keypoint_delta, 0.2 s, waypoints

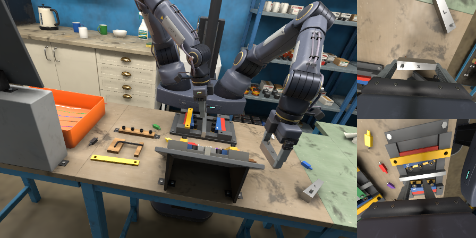R 140 394 709, 23 97 -5, 21 0 98, 33. L 334 392 488, -1 100 0, -3 0 -100, 100. Base. Camera 487, 5 52 85, 100 -10 0

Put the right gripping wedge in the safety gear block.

R453499460491503504488503505 L476497550498500510501499490 B500500500
